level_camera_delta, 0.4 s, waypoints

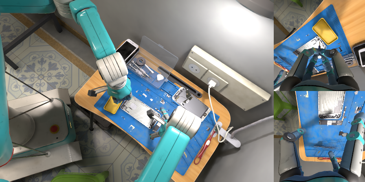R 142 704 105, 0 100 0, 99 0 16, 86, tips 0 -53 124, 96 0 109, 0 47 123, -95 0 109. L -22 684 243, 10 99 -3, -90 11 42, 4, tips 0 8 123, 8 0 123, 0 -9 123, -10 0 123. Base. Camera 785, 4 93 36, 100 -5 0

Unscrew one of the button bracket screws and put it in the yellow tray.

R500500500500500500469t500513497i500500501m500480488r499500499 L500500500500500500496t500492495i488502493m501512493r512502494 B500500500
